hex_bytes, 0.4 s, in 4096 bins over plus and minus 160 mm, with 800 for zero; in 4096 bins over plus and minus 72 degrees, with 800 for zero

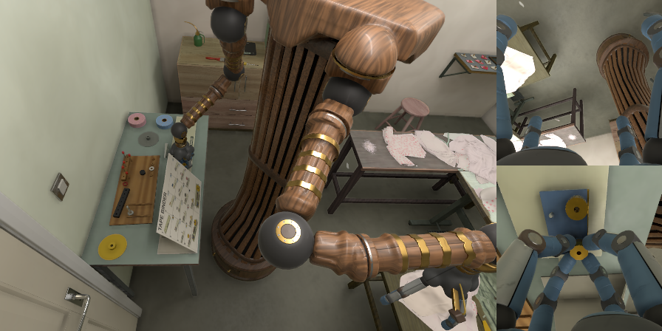R -253 1289 962, 0 100 -1, 71 0 -71, 20, tips 0 -20 179, 20 0 178, 0 19 178, -20 0 178. L 535 737 191, 0 100 0, -91 0 -42, 195, tips 0 110 179, 110 0 179, 0 -110 179, -110 0 179. Base. Camera 1339, 8 79 60, 100 -10 0

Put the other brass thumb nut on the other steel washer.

7FD800800803801CCFF8D8008008008008008008008008008008008008037FC802800800800000800800800800800800800800800800800800800800800
